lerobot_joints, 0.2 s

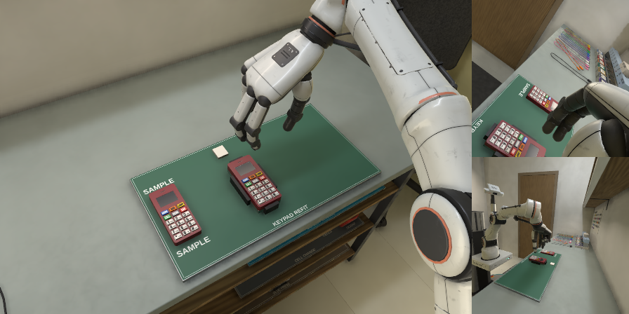R joints 19 38 46 -13 135 -152, 657 -74 150, 1 2 -100, 0 100 2, 65, tips 21 23 177, 34 110 178, 9 110 178, -14 57 94, -31 56 85. Torso joints 331. Base. Camera 262 267 688, 53 -35 -77, -50 -86 5
{"j1.pos": 19.1, "j2.pos": 37.7, "j3.pos": 46.3, "j4.pos": -12.8, "j5.pos": 135.0, "j6.pos": -152.2, "grip.pos": 48, "thumb_x.pos": 21.4, "thumb_y.pos": 22.8, "thumb_z.pos": 176.5, "index_x.pos": 33.7, "index_y.pos": 109.5, "index_z.pos": 177.8, "middle_x.pos": 8.9, "middle_y.pos": 109.7, "middle_z.pos": 178.1, "ring_x.pos": -14.0, "ring_y.pos": 57.3, "ring_z.pos": 94.1, "little_x.pos": -30.6, "little_y.pos": 55.6, "little_z.pos": 84.8, "t1.pos": 331.4, "forward.pos": 0.0, "left.pos": 0.0, "turn_left.pos": 0.0}

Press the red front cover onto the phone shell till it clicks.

{"j1.pos": 20.3, "j2.pos": 43.3, "j3.pos": 36.1, "j4.pos": -18.8, "j5.pos": 143.8, "j6.pos": -156.6, "grip.pos": 48, "thumb_x.pos": 21.1, "thumb_y.pos": 22.8, "thumb_z.pos": 176.8, "index_x.pos": 33.7, "index_y.pos": 109.3, "index_z.pos": 177.8, "middle_x.pos": 9.0, "middle_y.pos": 109.7, "middle_z.pos": 178.4, "ring_x.pos": -14.1, "ring_y.pos": 57.4, "ring_z.pos": 94.3, "little_x.pos": -29.8, "little_y.pos": 55.6, "little_z.pos": 83.9, "t1.pos": 331.4, "forward.pos": 0.0, "left.pos": 0.0, "turn_left.pos": 0.0}
